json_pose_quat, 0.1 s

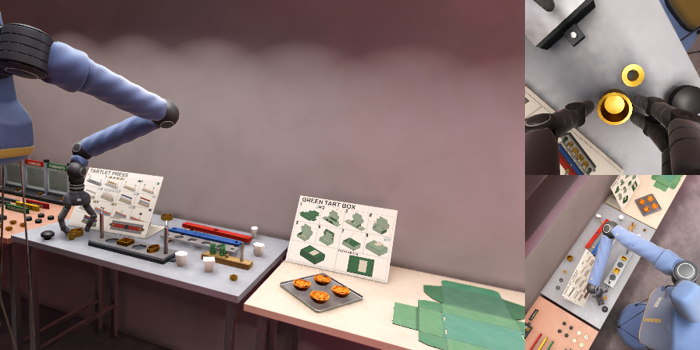R 532 -42 832, 0 0 -100, -65 76 0, 58, tips 0 -41 176, 15 39 178, -15 40 178. Base. Camera -900 -1172 1419, 96 20 -17, 22 -97 7
{"arm": {"position": [0.532, -0.042, 0.832], "rotation": [0.001, -0.348, 0.938, 0.000], "gripper": 0.058, "thumb": [0.000, -0.041, 0.176], "index": [0.015, 0.039, 0.178], "middle": [-0.015, 0.040, 0.178]}, "base": [0.000, 0.000, 0.000]}

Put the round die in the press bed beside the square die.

{"arm": {"gripper": 0.048, "thumb": [0.000, -0.035, 0.176], "index": [0.015, 0.034, 0.178], "middle": [-0.015, 0.034, 0.178]}}
